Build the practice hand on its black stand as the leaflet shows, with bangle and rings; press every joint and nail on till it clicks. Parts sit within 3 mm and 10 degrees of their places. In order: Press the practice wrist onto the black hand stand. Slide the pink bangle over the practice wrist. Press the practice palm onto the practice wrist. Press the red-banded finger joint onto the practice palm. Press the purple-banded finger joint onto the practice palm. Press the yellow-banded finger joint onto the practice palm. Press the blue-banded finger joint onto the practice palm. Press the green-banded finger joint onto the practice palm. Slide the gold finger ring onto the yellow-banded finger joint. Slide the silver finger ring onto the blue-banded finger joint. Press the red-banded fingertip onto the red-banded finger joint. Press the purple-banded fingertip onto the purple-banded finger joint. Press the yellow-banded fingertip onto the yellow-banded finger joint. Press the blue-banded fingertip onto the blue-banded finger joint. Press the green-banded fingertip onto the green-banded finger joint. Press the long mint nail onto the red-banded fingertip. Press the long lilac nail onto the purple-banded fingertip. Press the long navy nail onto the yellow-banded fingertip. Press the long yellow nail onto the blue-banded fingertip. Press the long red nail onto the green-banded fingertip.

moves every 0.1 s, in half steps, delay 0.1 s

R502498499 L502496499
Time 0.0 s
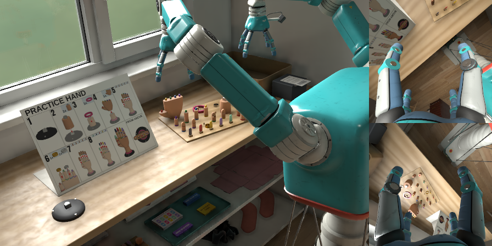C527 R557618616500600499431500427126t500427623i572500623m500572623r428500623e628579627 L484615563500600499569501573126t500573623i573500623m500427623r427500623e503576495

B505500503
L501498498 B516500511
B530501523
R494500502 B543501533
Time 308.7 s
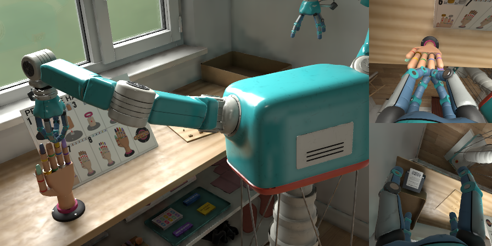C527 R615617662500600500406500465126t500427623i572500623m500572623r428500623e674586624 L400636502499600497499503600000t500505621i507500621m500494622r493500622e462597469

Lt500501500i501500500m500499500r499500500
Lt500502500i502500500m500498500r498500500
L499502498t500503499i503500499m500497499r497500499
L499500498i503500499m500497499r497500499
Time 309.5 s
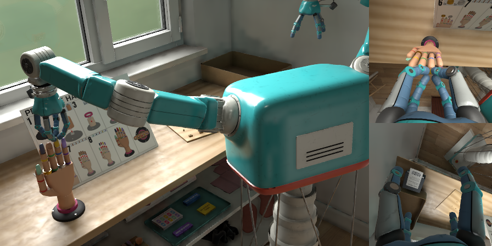C527 R615617662500600500406500465126t500427623i572500623m500572623r428500623e674586624 L400633503499600497499503600009t500511622i512500621m500489622r488500622e462597469

L535472536t500503501m500498501
L556492559500504500500i502500501m500498501e508500491
L567510568
L570522569502504499500
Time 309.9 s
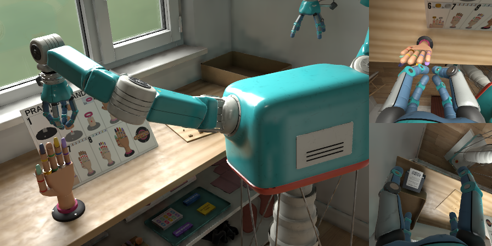C527 R615617662500600500406500465126t500427623i572500623m500572623r428500623e674586624 L407628510499600496501504600013t500514623i513500622m500487623r486500623e462596469

L568526570501506498500
L568530572
L568532572502504499500
L568532570502506499500e481506514
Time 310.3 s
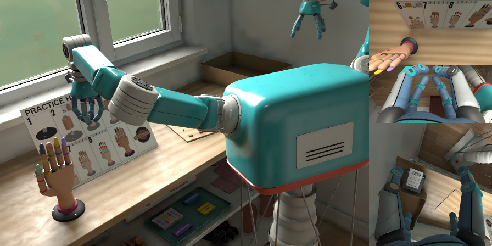C527 R615617662500600500406500465126t500427623i572500623m500572623r428500623e674586624 L422634526499600497504503600015t500514623i514500623m500486623r486500623e463595469

L567530568502506499500
L566530571502506499500
L566530571501506498500
L568530570501506498500
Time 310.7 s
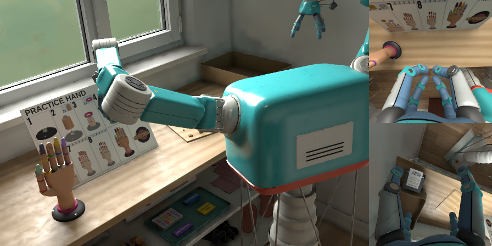C527 R615617662500600500406500465126t500427623i572500623m500572623r428500623e674586624 L437642542498600498509503600015t500514623i514500623m500486623r486500623e458596474

L568532570500506500500
L568532570502506499500
L568532570502506499500
L568530570502506499500
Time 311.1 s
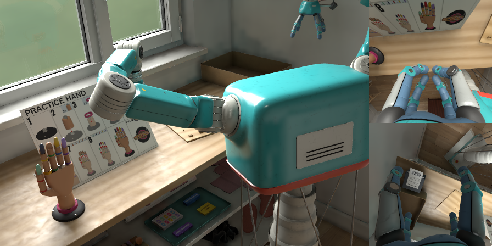C527 R615617662500600500406500465126t500427623i572500623m500572623r428500623e674586624 L452649557499600498513502599015t500514623i514500623m500486623r486500623e447599486

L568530570501506498500
L568532570499504498500e449558621
L568532570500504500500e464556627
L568530570502506499500e483550630
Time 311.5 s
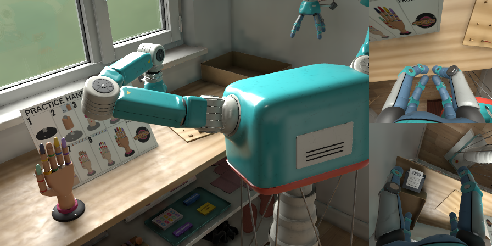C527 R615617662500600500406500465126t500427623i572500623m500572623r428500623e674586624 L467656573500600498517502598015t500514623i514500623m500486623r486500623e434610510

L568530570502506499500e496544624
L568532570502506499500e508544621
L568532570e519542617
L567534568502504499500e529540608
